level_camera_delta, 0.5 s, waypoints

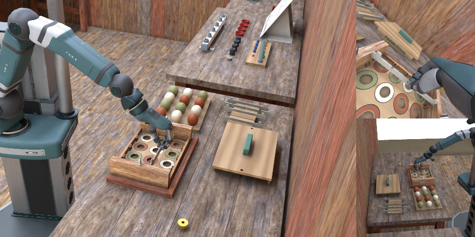R -11 777 1056, 10 99 -3, 94 -10 -33, 0, tips 15 40 124, 21 53 126, 4 55 125. Base. Camera 858, 3 54 84, 100 -6 0

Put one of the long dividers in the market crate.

R500513501500500500501t501511496i499492497m500497499 B500500500
